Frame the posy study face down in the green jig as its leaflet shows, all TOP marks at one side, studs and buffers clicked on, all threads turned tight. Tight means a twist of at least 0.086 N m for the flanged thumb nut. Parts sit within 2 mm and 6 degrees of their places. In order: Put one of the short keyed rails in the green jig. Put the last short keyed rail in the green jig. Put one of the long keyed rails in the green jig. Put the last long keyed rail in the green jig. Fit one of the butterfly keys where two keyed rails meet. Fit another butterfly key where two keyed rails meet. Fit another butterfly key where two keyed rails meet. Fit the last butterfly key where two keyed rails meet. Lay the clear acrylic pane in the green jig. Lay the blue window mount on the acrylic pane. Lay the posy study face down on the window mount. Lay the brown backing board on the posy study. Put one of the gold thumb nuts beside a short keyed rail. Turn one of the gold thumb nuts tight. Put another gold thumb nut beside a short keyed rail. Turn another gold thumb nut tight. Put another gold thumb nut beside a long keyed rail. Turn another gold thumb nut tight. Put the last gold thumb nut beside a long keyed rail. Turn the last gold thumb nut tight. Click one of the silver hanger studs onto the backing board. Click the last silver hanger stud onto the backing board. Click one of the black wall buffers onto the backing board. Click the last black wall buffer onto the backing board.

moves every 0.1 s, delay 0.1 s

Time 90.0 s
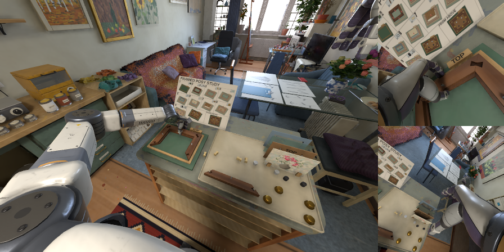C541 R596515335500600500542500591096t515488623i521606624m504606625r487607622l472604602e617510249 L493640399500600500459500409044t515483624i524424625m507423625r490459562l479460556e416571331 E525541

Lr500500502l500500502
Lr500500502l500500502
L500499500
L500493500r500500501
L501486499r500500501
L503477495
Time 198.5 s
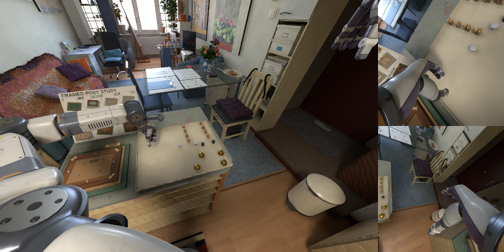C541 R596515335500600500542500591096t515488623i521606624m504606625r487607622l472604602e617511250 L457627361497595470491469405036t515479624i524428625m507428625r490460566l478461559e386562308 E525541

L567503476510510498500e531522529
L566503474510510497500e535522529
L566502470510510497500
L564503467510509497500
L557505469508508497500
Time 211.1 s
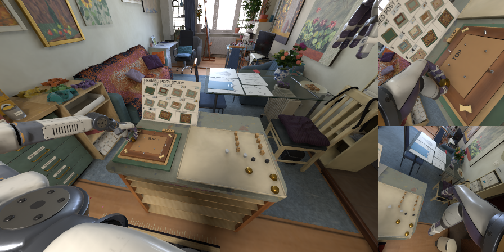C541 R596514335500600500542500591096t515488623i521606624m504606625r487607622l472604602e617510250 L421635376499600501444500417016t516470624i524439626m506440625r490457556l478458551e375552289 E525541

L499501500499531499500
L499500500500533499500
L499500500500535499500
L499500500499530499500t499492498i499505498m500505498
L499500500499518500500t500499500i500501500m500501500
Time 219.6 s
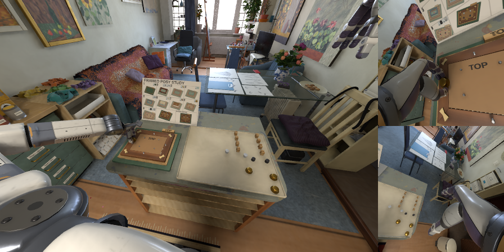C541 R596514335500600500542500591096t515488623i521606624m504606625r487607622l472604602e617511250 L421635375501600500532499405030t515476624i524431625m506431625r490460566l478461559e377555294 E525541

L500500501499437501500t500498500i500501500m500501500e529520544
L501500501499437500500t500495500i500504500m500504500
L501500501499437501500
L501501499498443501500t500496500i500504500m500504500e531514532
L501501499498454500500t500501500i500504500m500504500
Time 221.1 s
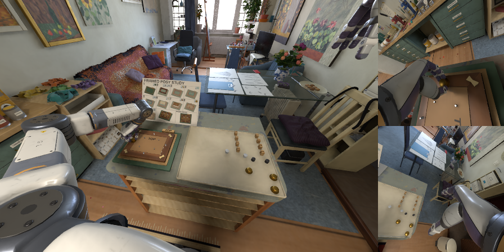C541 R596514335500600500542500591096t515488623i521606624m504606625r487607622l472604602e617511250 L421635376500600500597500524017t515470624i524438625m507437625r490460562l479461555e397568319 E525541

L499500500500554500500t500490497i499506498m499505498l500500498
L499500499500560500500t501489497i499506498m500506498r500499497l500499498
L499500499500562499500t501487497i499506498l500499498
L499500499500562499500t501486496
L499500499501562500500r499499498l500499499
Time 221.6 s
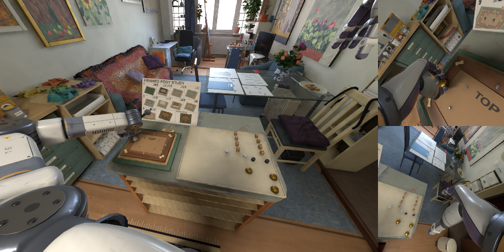C541 R596514335500600500542500591096t515488623i521606624m504606625r487607622l472604602e617511250 L421635376500600499578500438016t515470624i524439625m506438625r490459558l479460552e384561305 E525541

L499500499501557500500t500487496
L499500499500547499500r500499499l500499499
L499501499500541499500e492491483
L499501499500537499500i499508498r500498499
L499500499500532499500
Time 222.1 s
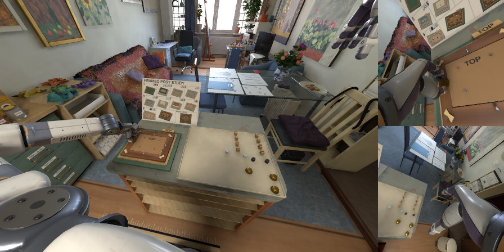C541 R596514335500600500542500591096t515488623i521606624m504606625r487607622l472604602e617511250 L421636376499600499497499400016t515469624i524438625m507438625r490458556l478458551e376553290 E525541

L498500500500528499500
L498501500500527499500
L498501500500527500500
L498501500500528500500
L499501500500529499500
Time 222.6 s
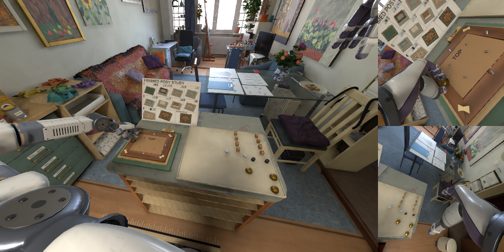C541 R596514335500600500542500591096t515488623i521606624m504606625r487607622l472604602e617511250 L421635376499600500447500415016t515469624i524438625m507437625r490457556l478458551e375552289 E525541

L499501500499530499500
L499500500499531499500m499507497
L499500500500533500500
L499500500500534500500t501490498i498507498
L499500501500525500500t501496499i499503499m500503499
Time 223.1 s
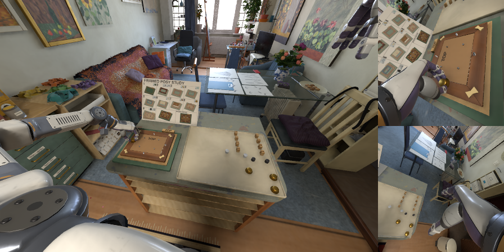C541 R596514335500600500542500591096t515488623i521606624m504606625r487607622l472604602e617511250 L421635376500600500411500455016t515469624i524438625m506437625r490457556l478458551e378556295 E525541

Lt500501500i500499500m501499500
L499500500t500502500i501497500m501497500
Lt499504500i500496500m500495500
Lt499504500i500496500m500496500
Lt500502500
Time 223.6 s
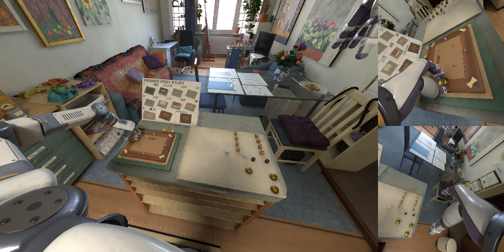C541 R596514335500600500542500591096t515488623i521606624m504606625r487607622l472604602e617511250 L421635376500600501403500476022t515472624i524435626m507434625r490457556l478458551e380558299 E525541

Lt500501500i500497500r500502504l500501503
Lt500501500m500499500
L500500500500488500500i500499500r500502507l501502506
L500500500500474500500r500500504l500501504
L500500499500467500500r500500504l500500503
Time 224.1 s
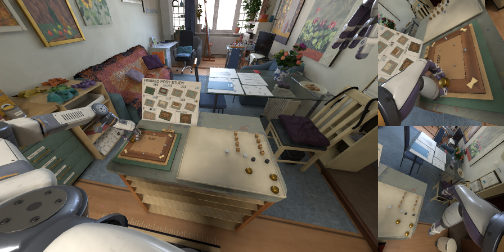C541 R596514335500600500542500591096t515488623i521606624m504606625r487607622l472604602e617511250 L421636376500600500405500470028t515474624i524431626m507431625r490459560l478460554e380558298 E525541

L500500499500468500500r500500502l500500502
L500500499500469500500r500500502
L501500500500469500500r500500502e494495487
L501500500500471499500l501500501
L501499500500472499500r500501501
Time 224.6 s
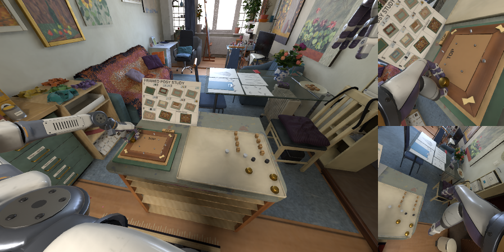C541 R596514335500600500542500591096t515488623i521606624m504606625r487607622l472604602e617511250 L420635375499600500435499424029t515475624i524431626m507431625r490459565l478460558e376553290 E525541

L500499500500472500500
L501500500500473500500l500501501
L500500501500472500500
L500500501500467500500
L500500501501463500500
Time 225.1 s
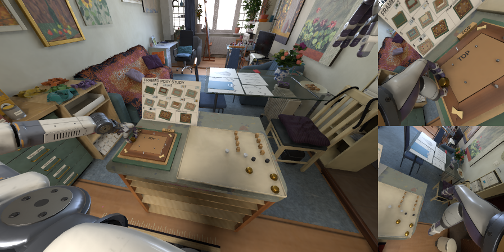C541 R596513335500600500542500591096t515488623i521606624m504606625r487607622l472604602e617510250 L421635375500600499479499402029t515475624i524431626m507431625r490460566l479461560e375551289 E525541

L500499501501460501500
L500500501500452501500
L501500501500443500500e517519535
L501501501500439500500
L501500501499437500500t500496500i500506500m500505500e530519544
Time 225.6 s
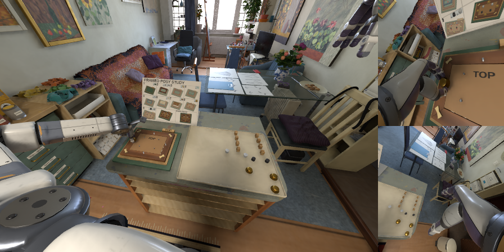C541 R596514335500600500542500591096t515488623i521606624m504606625r487607622l472604602e617511250 L421635376501600500554500416029t515475624i524431626m507431625r490460566l479461560e380558298 E525541

L501501500499437501500
L501500500499438501500t500496500i499506499m500505500
L501501499498446500500t500501500i499506500m500505500
L500501499498456500500i500505500m500505500e523508522
L500501499499474500500t501498499i500500499m500501499
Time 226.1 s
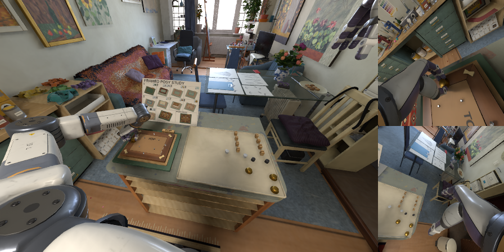C541 R596515335500600500542500591096t515488623i521606624m504606625r487607622l472604602e617511250 L421636376500600501600500506020t514472624i524438625m507436625r490460566l479461560e394567316 E525541

L501500500499490500500t501491498i499502498m499502498r500500498l500499498
L501500500499498500500t502485497i499504498m499504498r500500497l501500497
Lt501486497i499506499m499506498r500500497l501499497
Li499507498r500500497l501499497
L499500499500507500500i499508498m500507498r500500497
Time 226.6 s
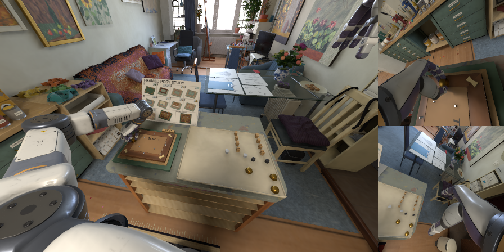C541 R596514335500600500542500591096t515488623i521606624m504606625r487607622l472604602e617511250 L421635376500600500596500529017t515470624i524438625m506437625r490460563l479461557e398568320 E525541

L499500499500521500500r500500497l500500498
L499500499500537500500i499507498r500500497l500500498
L499500499500550500500t500488497i499506498m500505498l500500498
L499500499500558500500t500487496m500506497r500499497l500499498
L499500499500563500500l500499498
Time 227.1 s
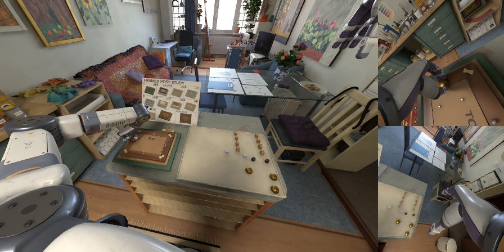C541 R596514335500600500542500591096t515488623i521606624m504606625r487607622l472604602e617511250 L421635376500600500599500484016t515470624i524439625m506438625r490460559l479460553e391565314 E525541

L499500499500563499500
L499500499500563499500m500505498r499499499l500499499
L499500499501559500500
L499500499501551500500
L499500499500543499500t499488497i498507498r500498499
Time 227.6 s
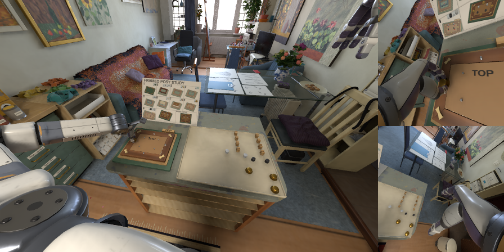C541 R596514335500600500542500591096t515488623i521606624m504606625r487607622l472604602e617511250 L421635376500600499532499405016t516470624i524439625m506438625r490458557l478458551e378556294 E525541

L499500499500538499500
L499500499500533499500
L498500499500530499500
L498500500500528499500
L498501500501527500500
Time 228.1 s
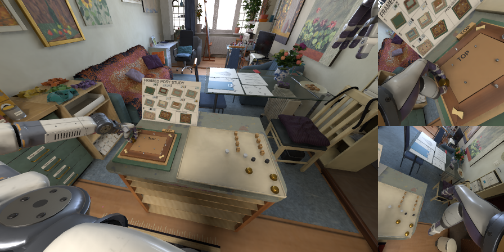C541 R596514335500600500542500591096t515488623i521606624m504606625r487607622l472604602e617511250 L421635375500600499467499406016t515469624i524438625m506437625r490457556l478458551e375552289 E525541

L498501500500528500500
L498500500500529500500
L498500500500530499500
L499500500500531499500t498489496m500508497
L499500501500532499500
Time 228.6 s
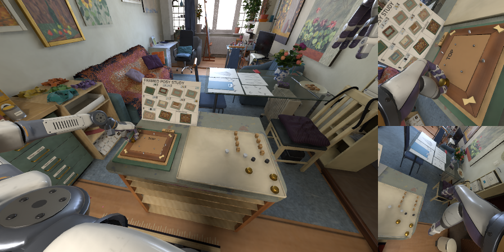C541 R596514335500600500542500591096t515488623i521606624m504606625r487607622l472604602e617511250 L421635375499600500426500433016t515469624i524438626m506437625r490457556l478458551e376554291 E525541

L499500501500535500500
L499500501500529500500t500494499i499504499m500504499
L499500501500516500500t501500500i500499500m499500500
Lt501502500i500497500m500498500
Lt500504500i500496500m500496500
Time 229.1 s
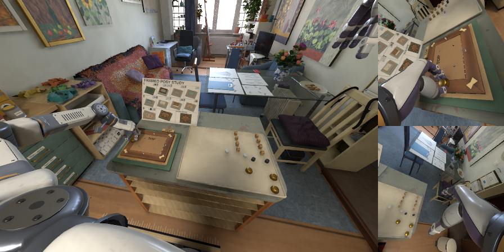C541 R596514335500600500542500591096t515488623i521606624m504606625r487607622l472604602e617511250 L421635376500600501403500476018t515470624i524438626m507437625r490457556l478458551e380558299 E525541

Lt500505500i500494500m500495500r500501502l500501501
Li500494500m500495500r500504504l500500503
Lt500502500i500497500m500498500r500501505l500501503
Lr500501503l501502506
L500500500500492500500i500501500r500499504
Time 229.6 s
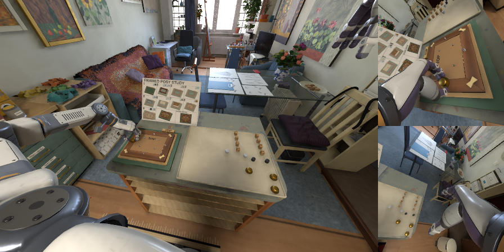C541 R596514335500600500542500591096t515488623i521606624m504606625r487607622l472604602e617511250 L421636376500600500403500476030t515475624i524430626m506431625r490460560l478459554e380558299 E525541

L500500500500478500500l500500503
L500500499500468500500r500499503l500500502
L500499498500467500500r500500502
L500500499500468500500
Re500499500 L500500500500469500500r500501501e494494486
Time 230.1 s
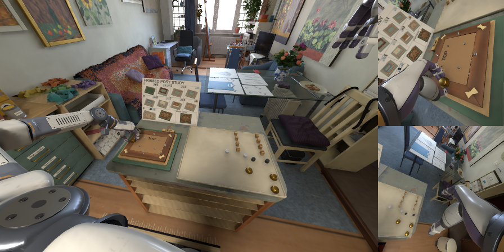C541 R596514335500600500542500591096t515488623i521606624m504606625r487607622l472604602e617511250 L421636376499600500418499442029t515475624i524431626m506431625r490458564l478461559e377555293 E525541

L500500500500470499500r500501501
L501499500500471499500
L500500499500472500500
L501500500500473500500
L501500501500473500500
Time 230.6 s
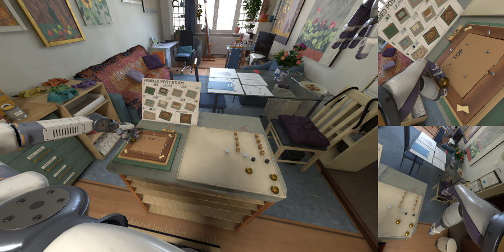C541 R596514335500600500542500591096t515488623i521606624m504606625r487607622l472604602e617511250 L421636375500600500458500409029t515475624i524431626m506431625r490460566l478461559e375552288 E525541

L500500501500469500500
L500500501500464500500
L500500501501461500500
L500499501501454501500
L500500501500446501500
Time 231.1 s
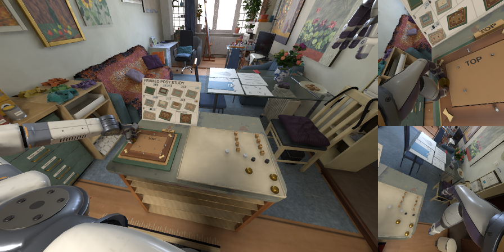C541 R596514335500600500542500591096t515488623i521606624m504606625r487607622l472604602e617511250 L421636375501600500514500401029t515475624i524431626m506431625r490460566l478461559e376554291 E525541

L501500501500439500500
L501500501499437500500i500502500m500502500
L501500501499437500500t500496501i500506500m500505500e532519543
L500501500499437501500m500505500
L500500500499443501500t500495500i500506500m500505500
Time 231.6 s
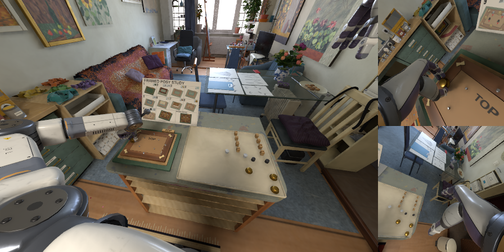C541 R596514335500600500542500591096t515488623i521606624m504606625r487607622l472604602e617511250 L421635376501600501587499451028t515475624i524432626m506432625r490460566l478461559e387564309 E525541

L501501499498453500500t500499500i500506500m500506500
L501500499498469500500i500506500m500506500
L501500499499485500500t500497499i500502499m500501499
Lt501490498i499502499m500502498r500500499l501500499
L501501500t502485496i499504498m499505497r500500497l501500497
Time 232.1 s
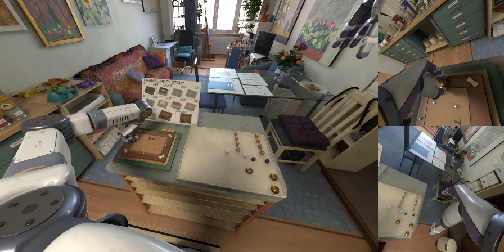C541 R596514335500600500542500591096t515488623i521606624m504606625r487607622l472604602e617511250 L421635376500600500596500529018t515473625i524440626m507439626r490460566l478461559e398568319 E525541

Lt502484495i498507497m499507497
L500500500500504500500i498508497m499508497r500500497
L499500500500516500500m500508497r500500497l500500498
L499500499500531500500t501486496l500500498
L499500499500547500500r500500497l500499498
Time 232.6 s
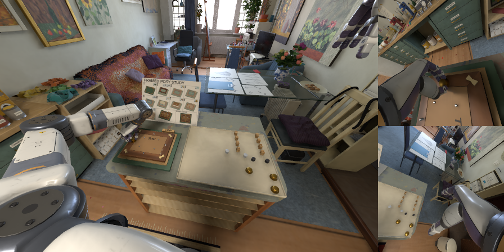C541 R596514335500600500542500591096t515488623i521606624m504606625r487607622l472604602e617511250 L421635376500600500598500521016t515470624i524439625m506439625r490460562l479461556e396568318 E525541

L500500499500557500500
L500500499500561500500m500506498r500499497l500499498
L499500499500563500500
L499500499500563500500
L499500499500560500500t500485496r499499499l500499498
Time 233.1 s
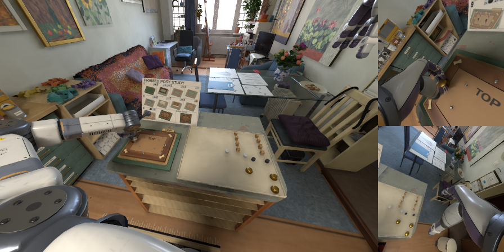C541 R596514335500600500542500591096t515488623i521606624m504606625r487607622l472604602e617511250 L421635376500600500572500431016t516470624i523440625m506439625r490459558l478459553e383561303 E525541

L499500499500552499500
L499500499500545499500
L499501498500540499500t499486496m500507497r500499499
L498501499500535499500
L498500499500530499500
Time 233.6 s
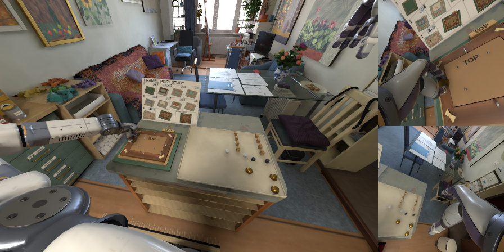C541 R596514335500600500542500591096t515488623i521606624m504606625r487607622l472604602e617511250 L421635376500600499491499400016t515469624i524439625m506438626r490458557l478458551e376552290 E525541

L498500499500527500500
L498501500500527500500
L498501500500528500500
L498500500500529499500
L498500500500530499500
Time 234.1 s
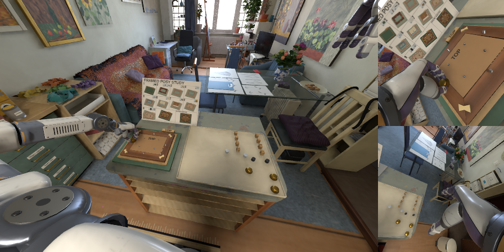C541 R596514335500600500542500591096t515488623i521606624m504606625r487607622l472604602e617511250 L421635376499600500444499417016t515469624i524439625m507438626r490458556l478458551e375552290 E525541

L498500500500530499500
L498500500500531500500
L499500500500534500500
L499500501500532500500t500491498i499506499m499506498
L499500501499520499500t500498500i500501500m500501500
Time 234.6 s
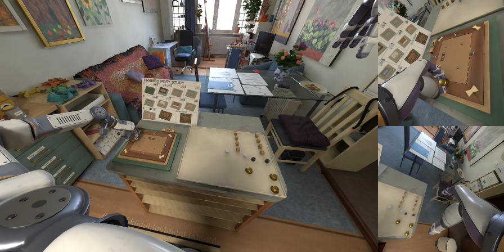C541 R596514335500600500542500591096t515488623i521606624m504606625r487607622l472604602e617511250 L421635376500600500409500459016t515469624i524439625m507438626r490458556l478458551e378556296 E525541

Lt500501500i500498500m500498500
L499500500500501500500t500503500i500496500m501496500
L499500500t500506500i500493500m500494500r500500501l500500501
Lm500494500r500500503l500501504
Lt500503500m500497500r500501503l500501503
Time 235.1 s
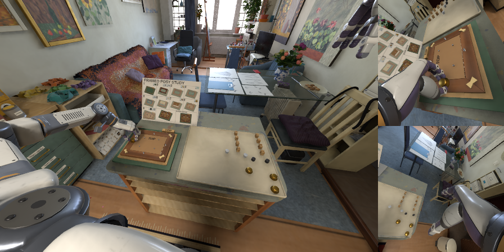C541 R596514335500600500542500591096t515488623i521606624m504606625r487607622l472604602e617511250 L421635376500600500403500476024t515473624i524434626m507434626r490458556l478458551e380559299 E525541

Lr500502507l501502505
L500500500500496500500l500500503
L500500500500483500500i500501500r500500504l500500503
L500500500500470500500r500500502l500500502
L500500499500466500500r500500502
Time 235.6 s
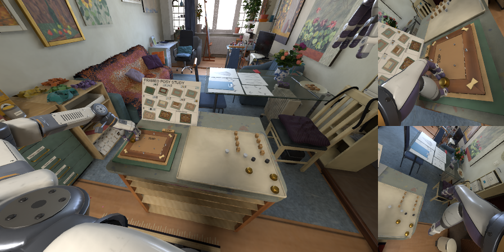C541 R596514335500600500542500591096t515488623i521606624m504606625r487607622l472604602e617511250 L420636376500600500406500467030t515476624i524431626m507430626r490460564l478460557e379558297 E525541

L500500499500468500500
L500500499500470500500l501500501
Re501500500 L501500500500470500500e495495488
L501500500500471500500l501501501
L501499500500472500500
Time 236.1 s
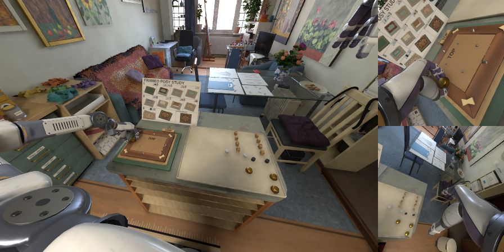C541 R596514335500600500542500591096t515488623i521606624m504606625r487607622l472604602e617511250 L420636375499600499438499421030t515476624i524432626m507430626r490460566l479460559e376553290 E525541

L500501499500472500500
L500500501500472500500
L500500501500470500500
L500499501500465500500
L500499501501462500500
